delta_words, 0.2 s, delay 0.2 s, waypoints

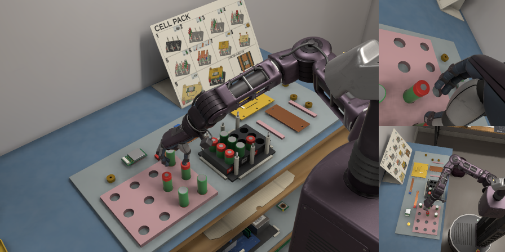R -69 736 727, 0 100 0, -99 0 12, 33, tips 12 16 104, 20 62 105, 6 62 105, -8 33 56, -18 33 50. Base. Camera 1708, -3 65 76, 100 4 0

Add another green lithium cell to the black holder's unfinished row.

R left 26 down 38 near 13 ccw 2t500499500i500501500m500501501r500501499l500500500 B500500500
